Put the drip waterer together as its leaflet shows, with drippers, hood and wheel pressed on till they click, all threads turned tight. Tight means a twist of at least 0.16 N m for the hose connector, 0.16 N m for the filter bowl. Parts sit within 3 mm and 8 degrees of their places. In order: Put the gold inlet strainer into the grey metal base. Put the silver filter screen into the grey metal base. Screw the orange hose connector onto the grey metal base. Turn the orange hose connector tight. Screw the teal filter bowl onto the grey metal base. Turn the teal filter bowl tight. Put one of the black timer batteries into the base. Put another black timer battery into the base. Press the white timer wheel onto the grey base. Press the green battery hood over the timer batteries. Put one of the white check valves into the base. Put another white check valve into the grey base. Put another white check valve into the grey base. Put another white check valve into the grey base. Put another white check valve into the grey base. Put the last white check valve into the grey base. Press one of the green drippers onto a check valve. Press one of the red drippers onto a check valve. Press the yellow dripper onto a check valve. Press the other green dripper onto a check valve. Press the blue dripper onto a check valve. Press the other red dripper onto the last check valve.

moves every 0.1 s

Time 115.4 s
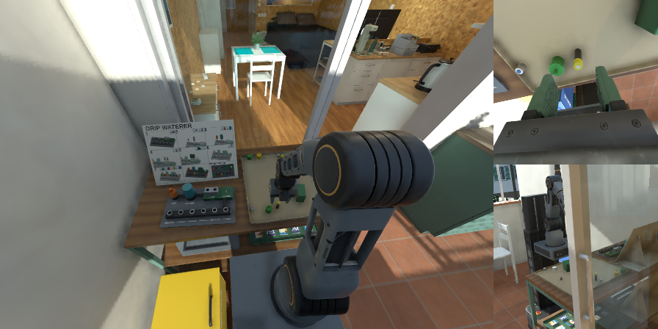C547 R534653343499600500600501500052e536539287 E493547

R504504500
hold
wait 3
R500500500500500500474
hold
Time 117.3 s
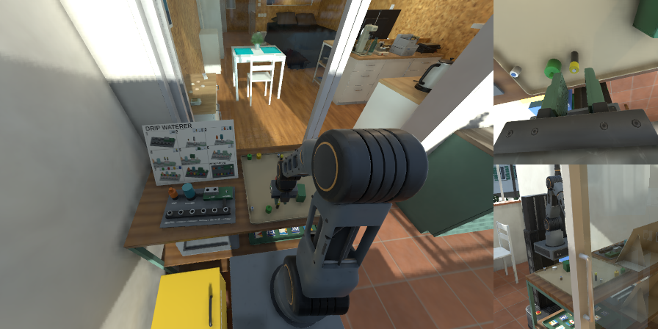C547 R535655343500600500600500501026e536540288 E493547

R498516503
R499521502
R500519501
R500514500
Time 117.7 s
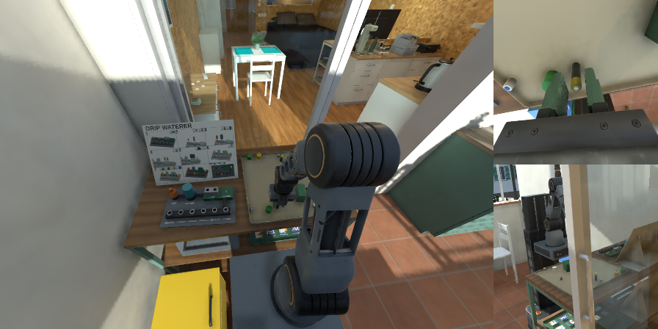C547 R535663344500600500600500501026e536543296 E493547

R500507500
hold
hold
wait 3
R500500500500499500474
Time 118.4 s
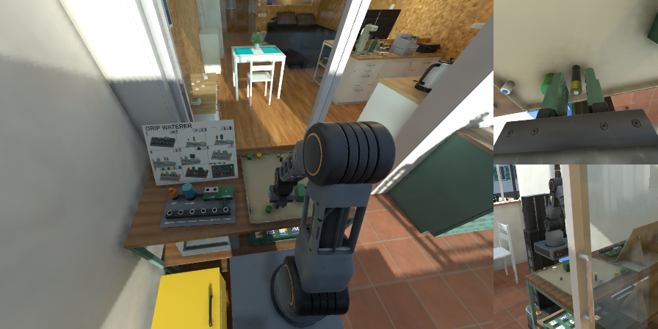C547 R535665344500600500600500501026e536543298 E493547

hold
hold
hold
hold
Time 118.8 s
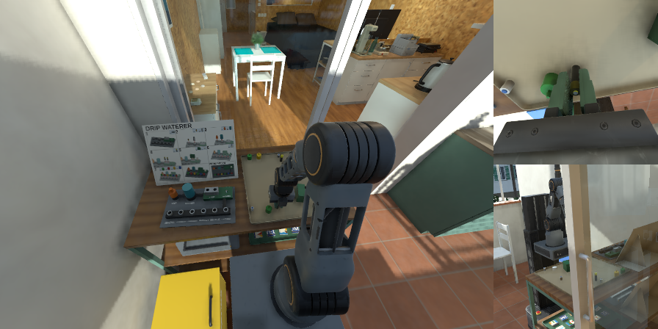C547 R535665344500600500600500502013e536543298 E493547

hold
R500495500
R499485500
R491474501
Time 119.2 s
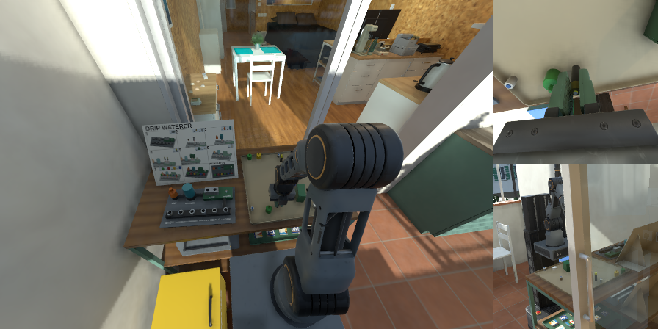C547 R535662344500600500600500501013e536542295 E493547

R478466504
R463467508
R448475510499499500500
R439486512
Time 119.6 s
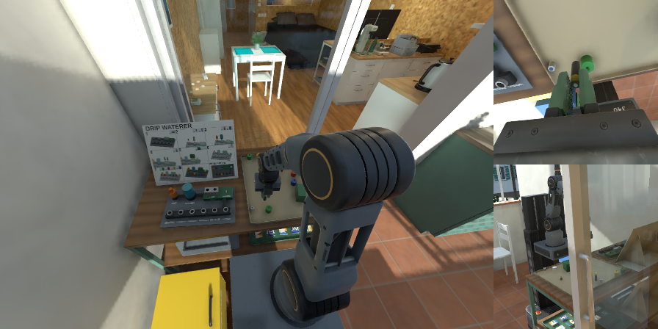C547 R516648348501600500600499502013e532540287 E493547

R435493513500499501500
R434497513
R434499512500499501500
R433499513
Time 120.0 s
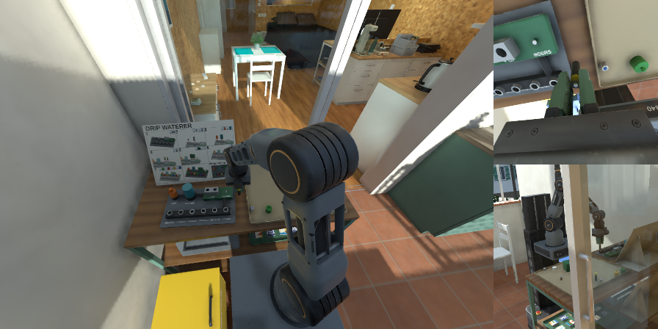C547 R488647353501600500600499503013e522543294 E493547

R432499513500499501500
R438501512500499501500
R446503510500499501500
R457504508500499501500
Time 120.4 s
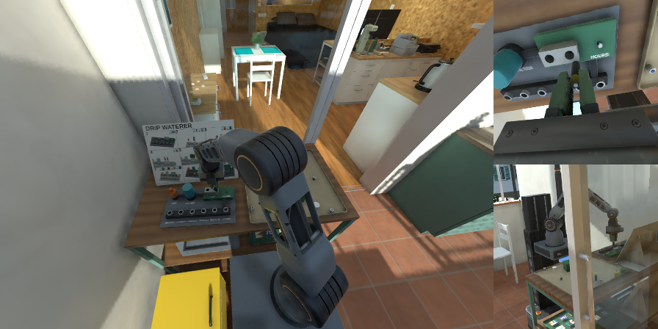C547 R466647358500600500600500505013e509551301 E493547

R467506506
R479507504
R489506503
R495504501
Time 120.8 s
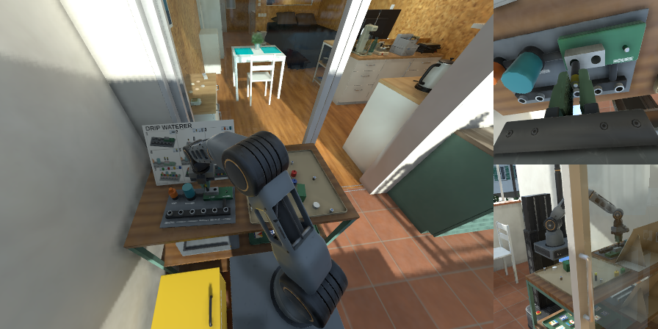C547 R455649360500600500600500505013e503556305 E493547

hold
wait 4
R500501500
R500499500502500500500
R500497499503500500500
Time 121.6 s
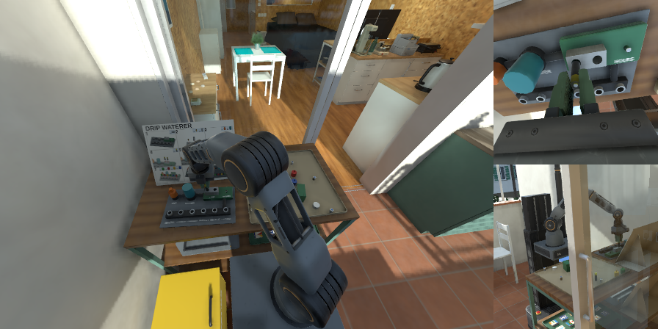C547 R455649360500600502600500505013e503555304 E493547

R500496499
R501500500501500500500
R501504500
R500506500
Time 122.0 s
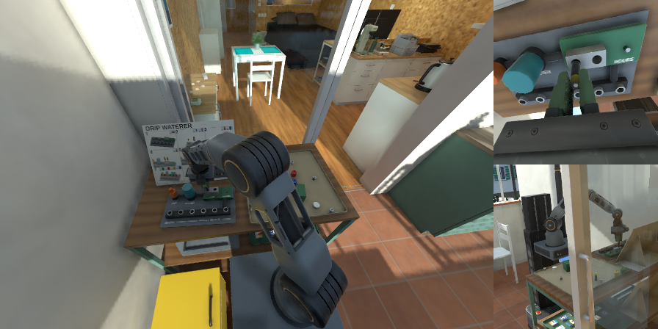C547 R455649360500600503600500505013e503555304 E493547

R500506500
R500500500
hold
hold
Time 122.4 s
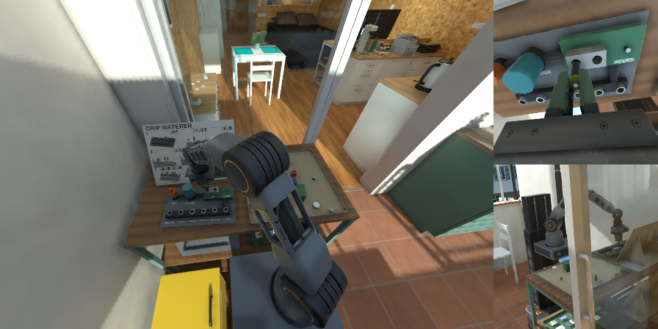C547 R455649360500600503600500505013e503555304 E493547

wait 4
R500499501
R500498501501500500500
R500498501
hold
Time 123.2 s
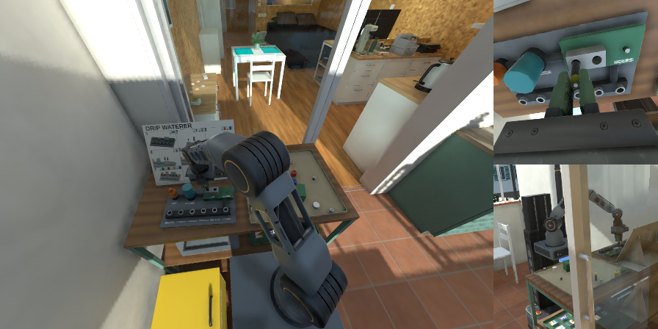C547 R455649360500600504600500505013e503555304 E493547

R500501500
R500504500
R500506500
R500506500
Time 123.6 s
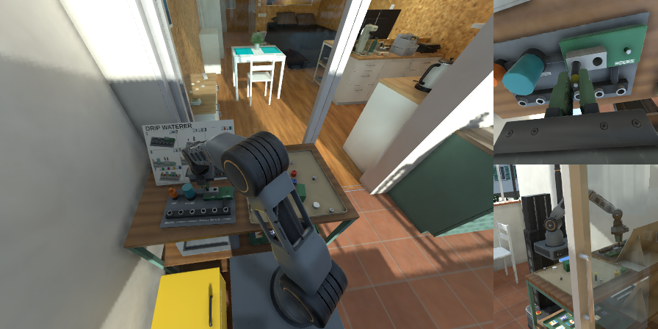C547 R455650360500600504600500505013e503555304 E493547

R500506500
R500505500
R500505500
R500505500
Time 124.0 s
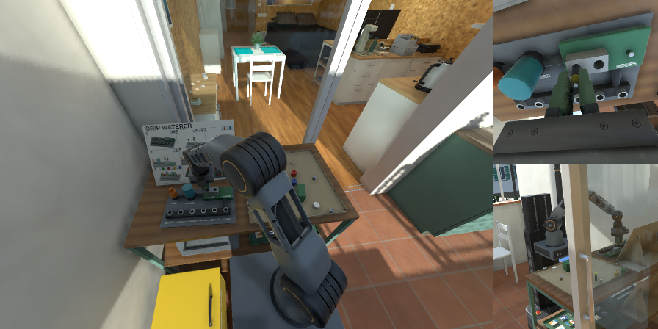C547 R455653360500600504600500505013e502556305 E493547

R500506500
R500506500
R500506500
R500505500
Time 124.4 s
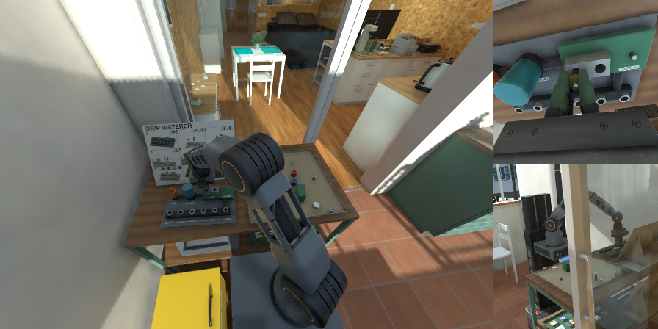C547 R455655360500600504600500505013e501557305 E493547

R500505500
hold
hold
R500500500
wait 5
R500500500500500500513
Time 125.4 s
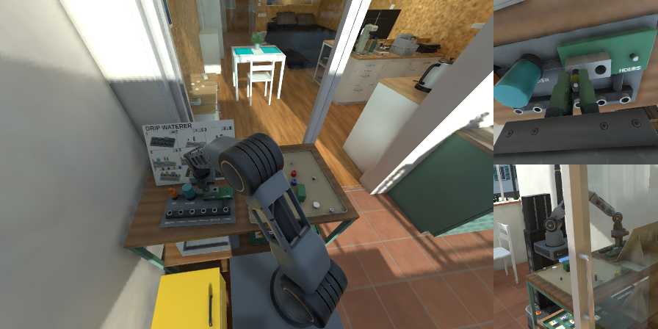C547 R455656360500600504600500505013e501557306 E493547

hold
hold
hold
hold
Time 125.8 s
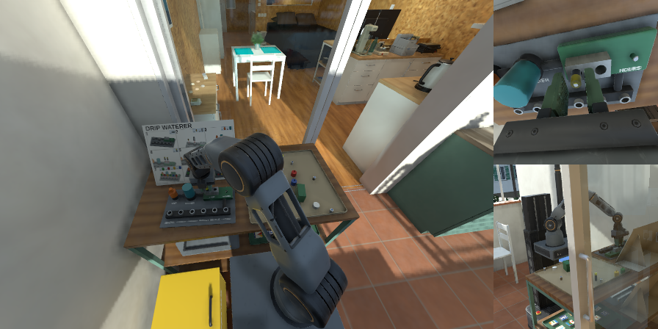C547 R455656360500600504600500505026e501557306 E493547

hold
R501495500
R502485501
R511477505
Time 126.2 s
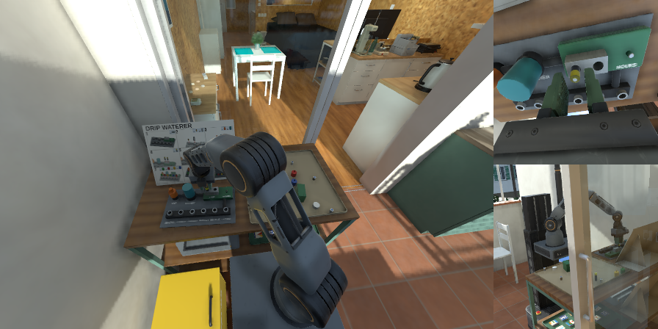C547 R456651361500600504600500505026e502556305 E493547

R525474512
R540478520499500500500
R551487525499499500500
R557497528
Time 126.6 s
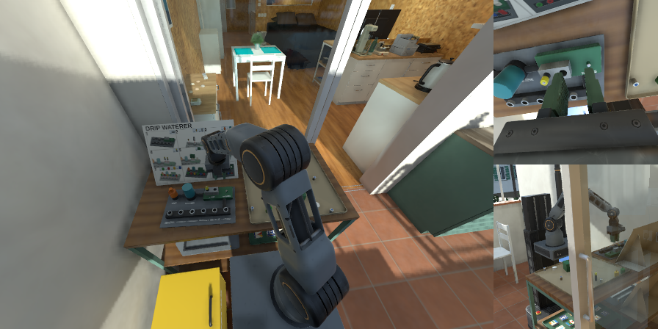C547 R474644370499600503600501506026e511551304 E493547

R559503530
R559505531499500499500
R558506532
R557506533499499499500
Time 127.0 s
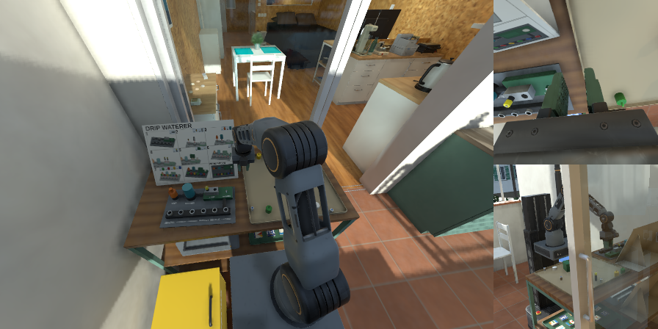C547 R500646383499600502600500506026e521552311 E493547

R557506534
R556506536
R554506537500500500500
R554507539499499500500
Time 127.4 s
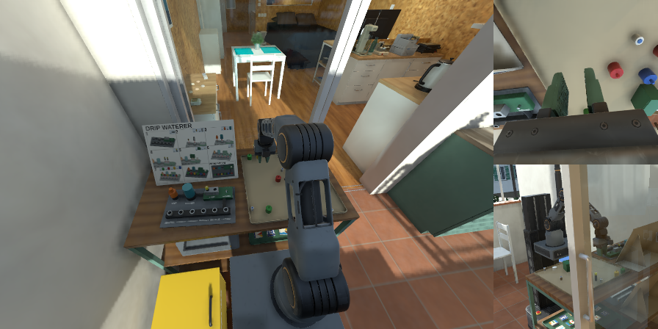C547 R524648398499600501600501507026e530559320 E493547

R553507539
R550508537500500499500
R543508532500500499500
R533509525
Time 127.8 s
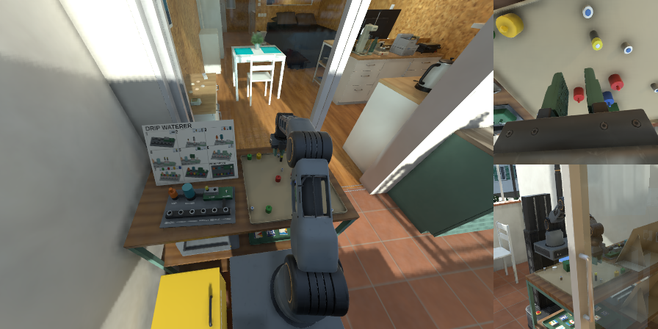C547 R544651412499600500600501508026e539572332 E493547

R525509519
R516509513
R508507507
R503505503
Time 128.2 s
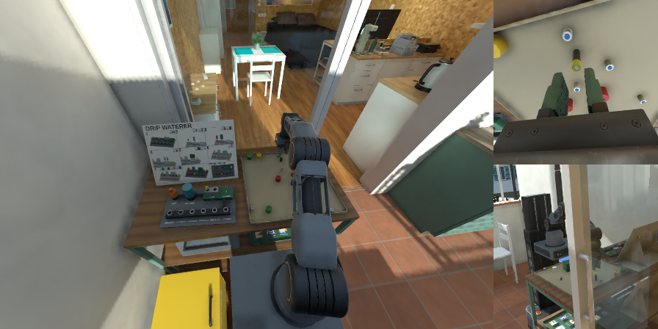C547 R550655417500600500600500508026e543580336 E493547

hold
hold
hold
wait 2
R500507502
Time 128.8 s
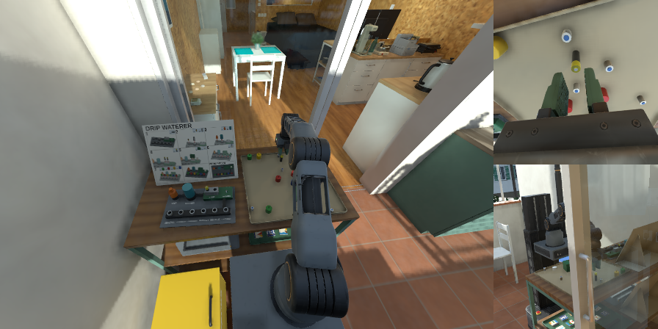C547 R550655417500600500600500508026e543580336 E493547

R500514503
R500519503
R500520501
R500516500
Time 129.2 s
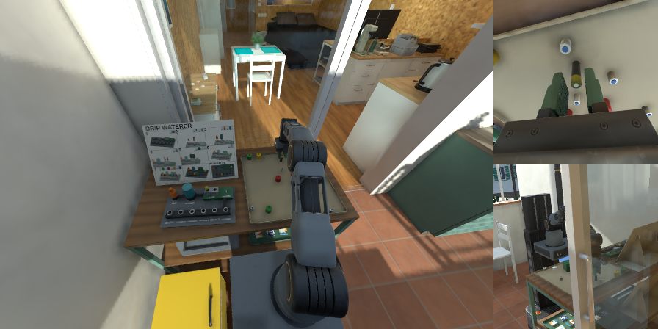C547 R550663418500600500600500508026e543585338 E493547

R501511500
hold
R500501500
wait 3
R500500500500500500475
hold
hold
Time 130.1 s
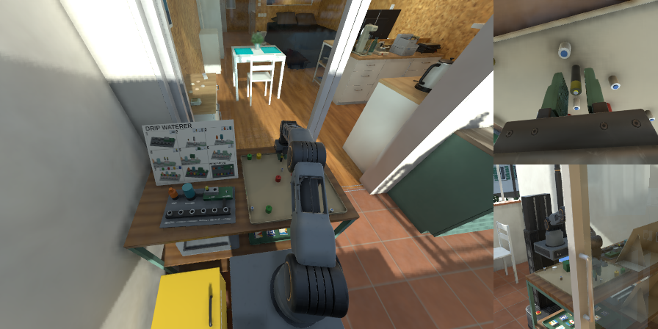C547 R550665418500600500600500508026e543586339 E493547

hold
hold
hold
hold
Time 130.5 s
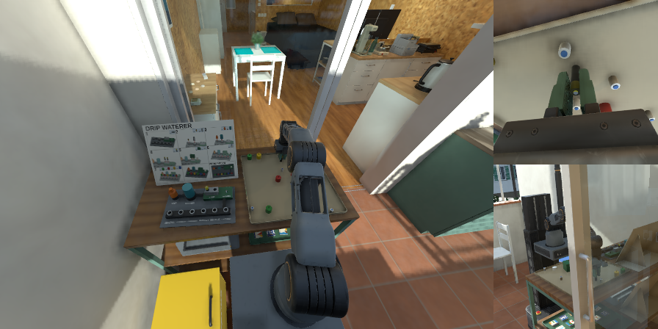C547 R550665418500600500600500508013e543586339 E493547

hold
R498495498
R494488495
R484483487
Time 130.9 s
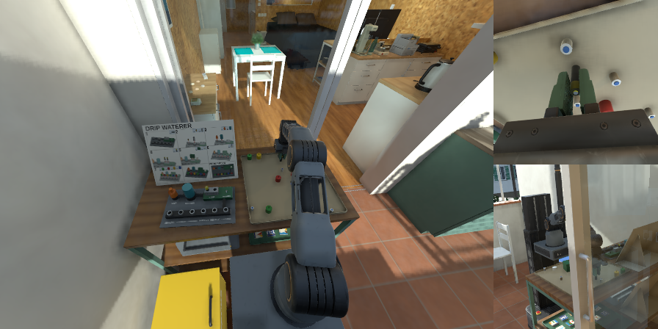C547 R549663417500600500600500508013e542583338 E493547

R471484476
R459486467
R452488461
R448490458
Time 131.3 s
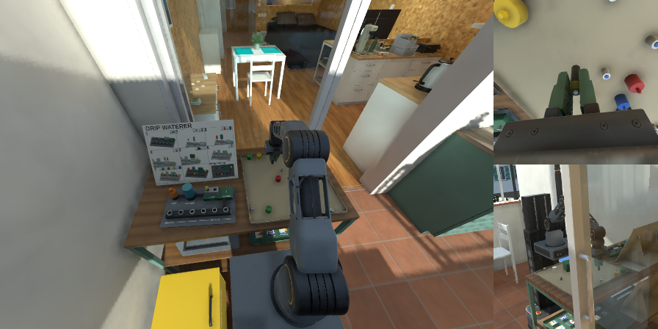C547 R533657404500600501600500508013e535568329 E493547

R447491458499501500500
R445491459
R445491462
R444491463
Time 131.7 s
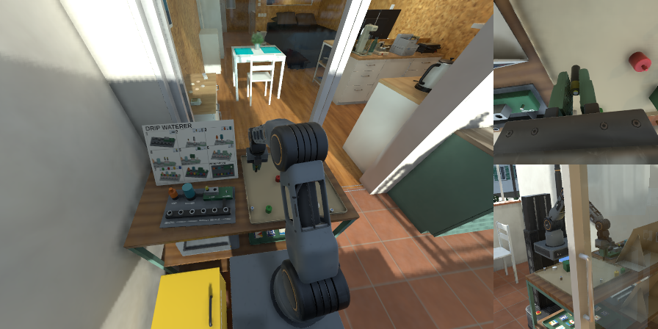C547 R509653387501600500600499507013e525557317 E493547

R443492464500501501500
R442492466
R441492467
R444493470
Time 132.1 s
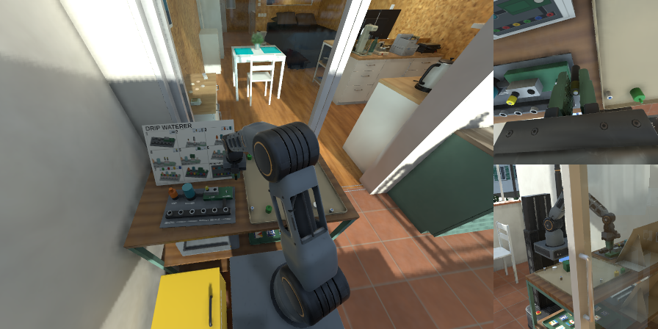C547 R484649372500600501600500506013e516552308 E493547

R450495473
R461498479
R470502485
R480504491
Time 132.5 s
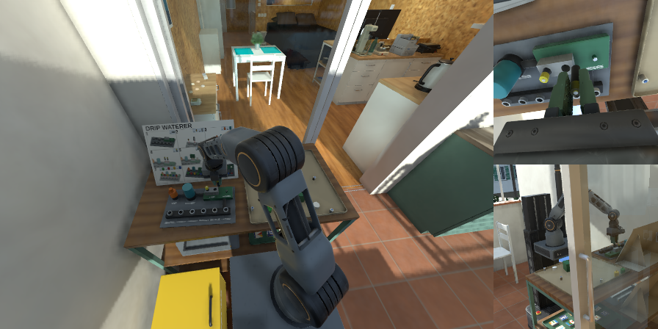C547 R467649363500600500600500506013e509553304 E493547

R489505495
R495504497
hold
hold
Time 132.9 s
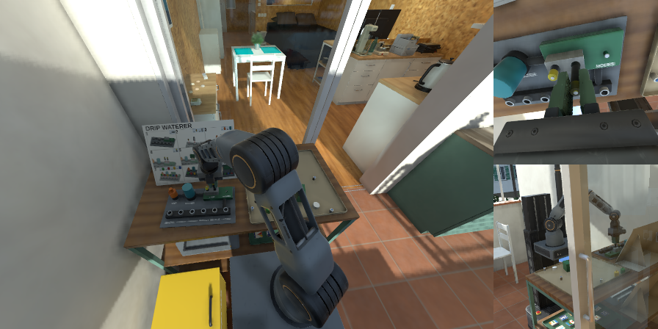C547 R464650361500600500600500506013e507553304 E493547

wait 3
R500501500
R500503500
R500505500500501501500
R500506500
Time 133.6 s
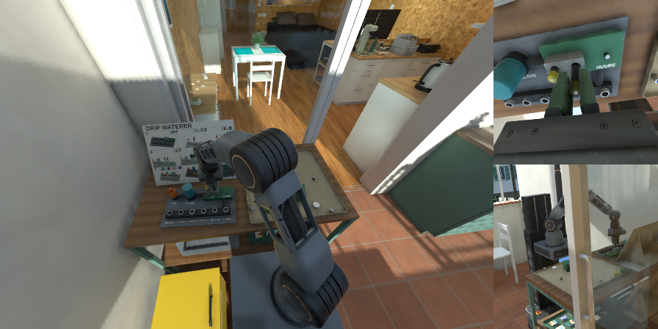C547 R463651361500600500600500506013e507554305 E493547

R500506500500500500500
R500505500
R500505500
R500506500
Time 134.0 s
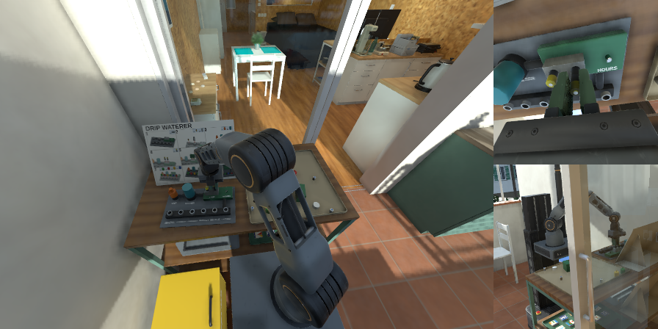C547 R464654361500600500600500506013e506555306 E493547

R500506500
R500505500
R500505500
R500506500
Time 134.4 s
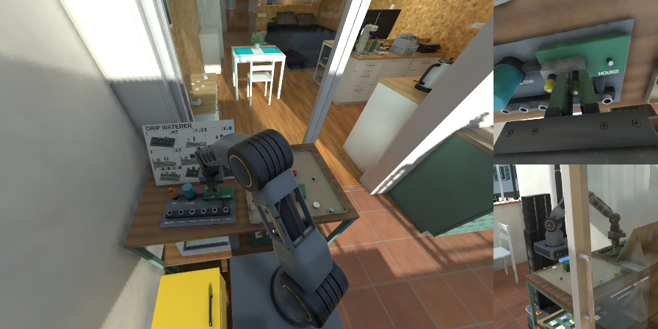C547 R463656361500600500600500506013e505556307 E493547

R500506500
R500505500
R500505500
R500505500
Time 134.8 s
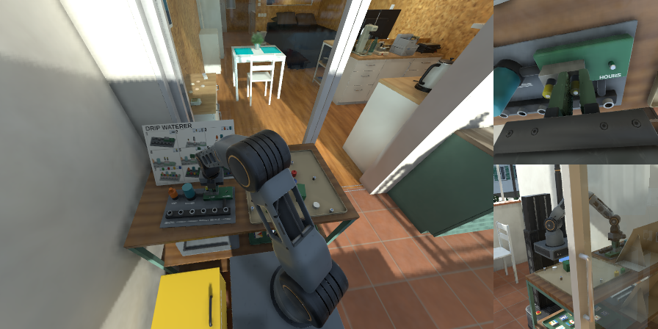C547 R463659361500600500600500506013e505557307 E493547

R500500500
hold
hold
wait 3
R500500500500500500510
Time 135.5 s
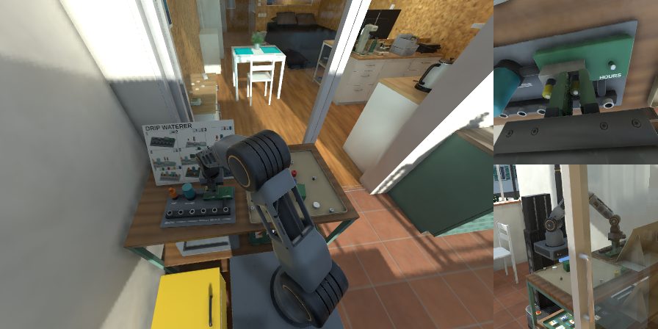C547 R463659361500600500600500506013e505557307 E493547

R500500500500500500508
hold
hold
hold
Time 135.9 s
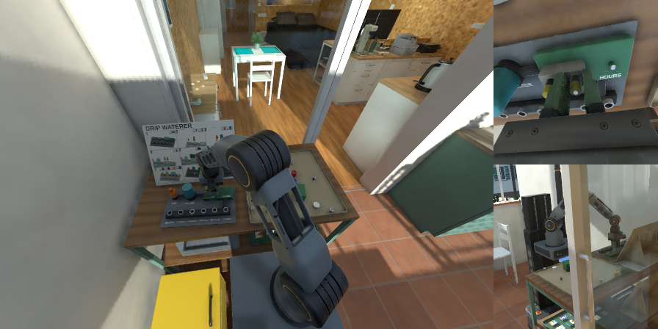C547 R463659361500600500600500506021e505557307 E493547

R500495500
R500489500
R501485500
R501484500
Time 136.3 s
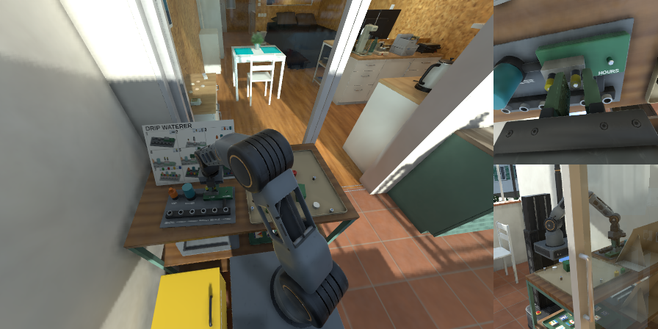C547 R463655361500600500600500506021e506555306 E493547

R500488500
R500495500
hold
hold
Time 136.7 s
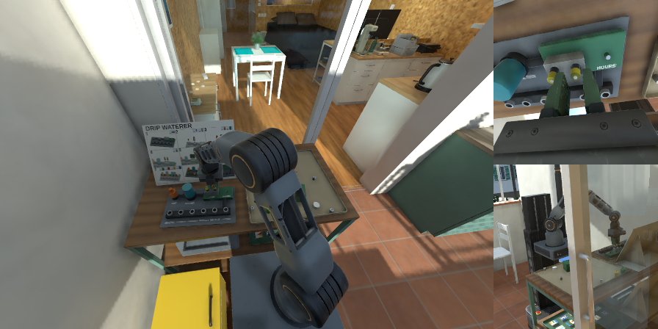C547 R464652361500600500600500506021e507554305 E493547

R509495500500500500521
R521491499
R537491498
R549494498
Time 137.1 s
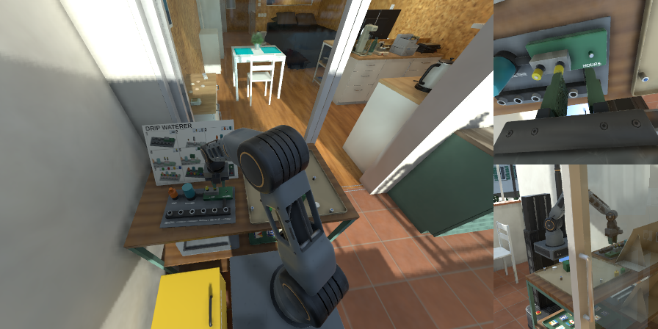C547 R470649361499600500600501506027e512550303 E493547

R559496498500501500500
R566498497
R569499496
R571500496500501499500
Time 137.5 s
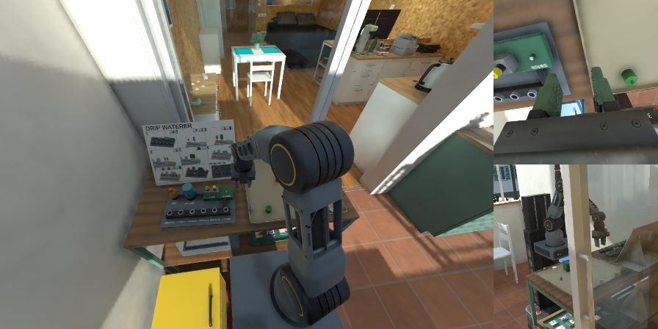C547 R496648359499600501600501505042e525544297 E493547

R569500494
R570500492
R570500491
R569500490499501498500
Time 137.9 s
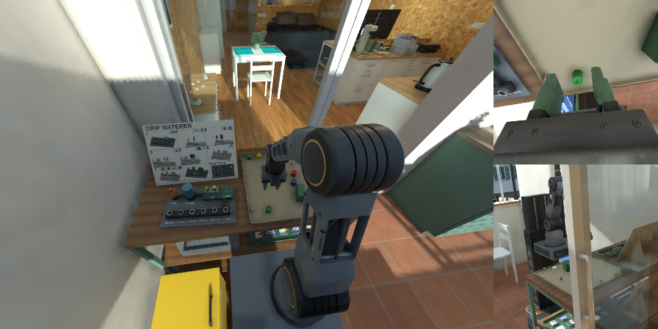C547 R530648356498600501600502504042e535541292 E493547

R570500488
R568501487
R568505486
R566510486
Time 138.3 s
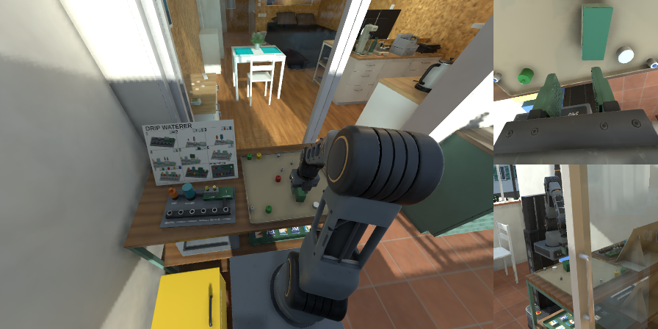C547 R555648351499600500600501503042e543541290 E493547

R557517488500501499500
R544523492
R528525495
R514523497
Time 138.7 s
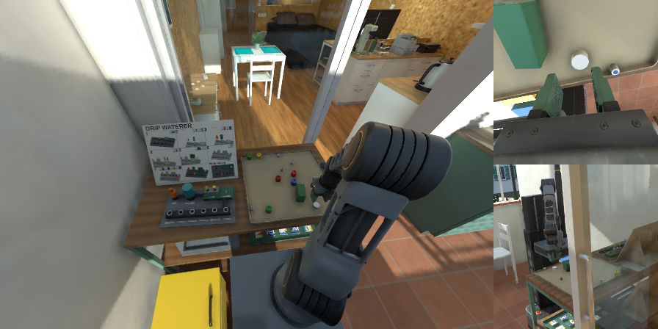C547 R577656345499600500600501502042e552544295 E493547

R506517499
R502511500
R501505500
hold
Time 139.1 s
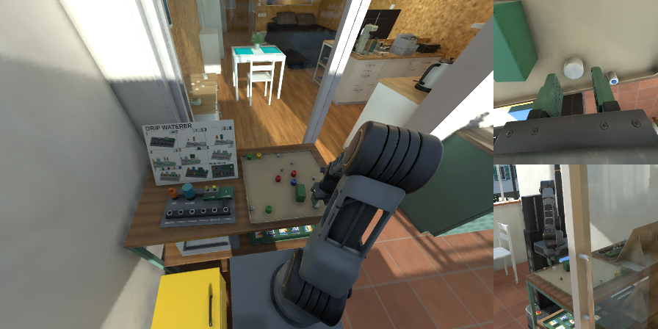C547 R580663345500600500600500502042e554546299 E493547

hold
hold
hold
R499506501
R498512501
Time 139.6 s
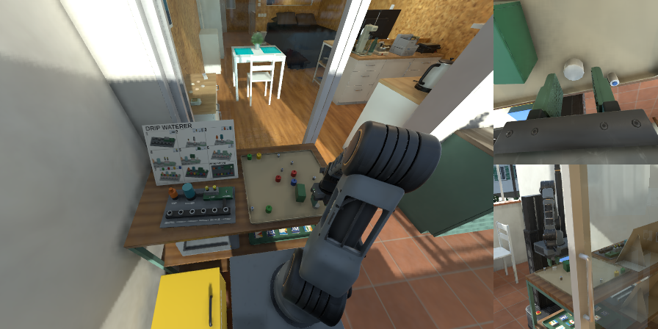C547 R580663345500600500600500502042e555546299 E493547

R498517501
R498518500
R499515500
R500509500
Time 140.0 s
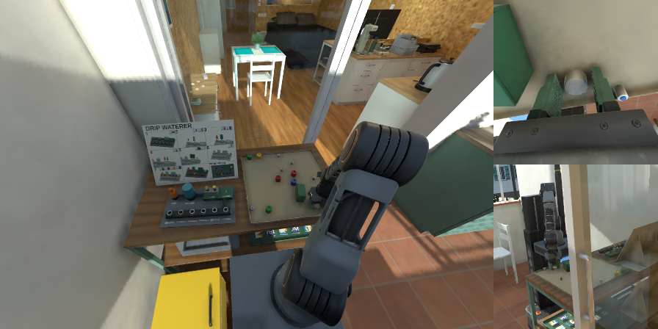C547 R579671345500600500600500502042e557549304 E493547

R500504500
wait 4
R500500500500500500460
R500500500500500500460
R500500500500500500460
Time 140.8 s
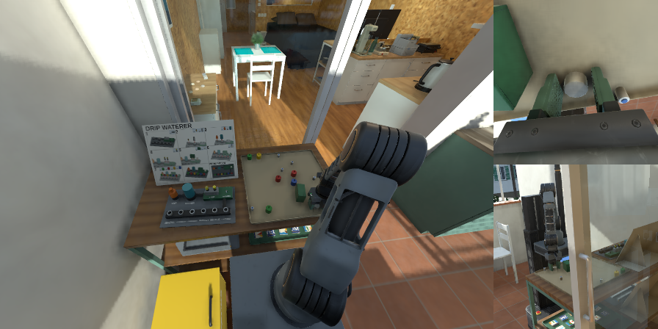C547 R579672345500600500600500502042e557550305 E493547

hold
R500500500500500500465
hold
hold
hold
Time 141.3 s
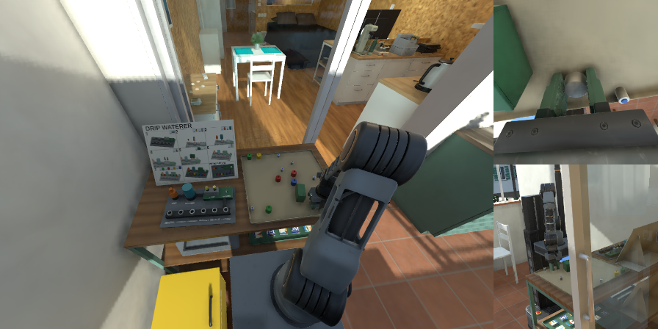C547 R579672345500600500600500502029e557550305 E493547

R500494500
R499484500
R495471500
R489461501
